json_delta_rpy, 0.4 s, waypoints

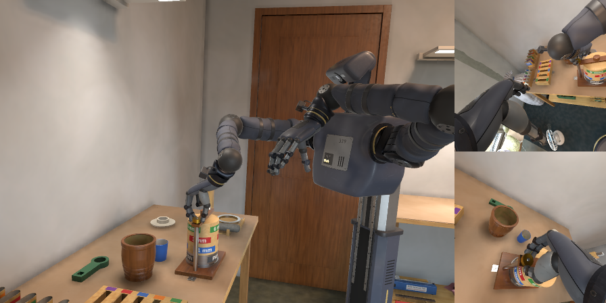R 575 -87 190, 0 0 -100, 53 -85 0, 20, tips 10 28 124, 24 64 126, 5 63 125, -10 42 56, -22 42 51. L 401 144 382, 0 0 -100, -100 0 0, 96, tips 15 12 123, 21 -106 124, 4 -106 125, -13 -107 122, -28 -104 102. Base. Camera 914 846 528, -42 -90 -12, -91 42 4

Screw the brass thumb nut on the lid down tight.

{"right": {"position": {"x": -1.0, "y": 0.1, "z": 0.7}, "rotation": {"roll": -0.1, "pitch": -0.1, "yaw": -4.5}, "grip": 0.06, "thumb": {"thumb_x": 11.0, "thumb_y": 29.0, "thumb_z": -11.0}, "index": {"index_x": -3.2, "index_y": -17.5, "index_z": -6.2}, "middle": {"middle_x": 0.0, "middle_y": -14.0, "middle_z": -6.0}, "ring": {"ring_x": 0.0, "ring_y": 1.0, "ring_z": 0.0}, "little": {"little_x": 0.4, "little_y": 0.0, "little_z": -0.1}}, "left": {"position": {"x": -0.2, "y": 0.0, "z": 0.1}, "rotation": {"roll": 0.0, "pitch": -0.1, "yaw": 0.0}}, "base": {"forward": 0.1, "left": 0.0, "turn_left": 0.0}}
